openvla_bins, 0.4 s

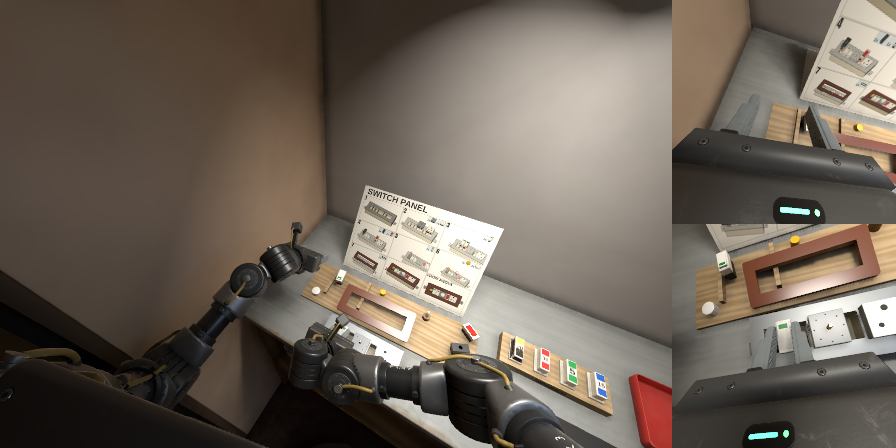R 15 298 737, 34 7 94, 87 35 -35, 21. L -65 90 832, 34 -3 94, 90 31 -32, 64. Base. Camera 792, 0 -71 -70

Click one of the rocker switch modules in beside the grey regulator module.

127 128 127 128 128 128 95 128 128 128 128 128 128 148 128 128 128
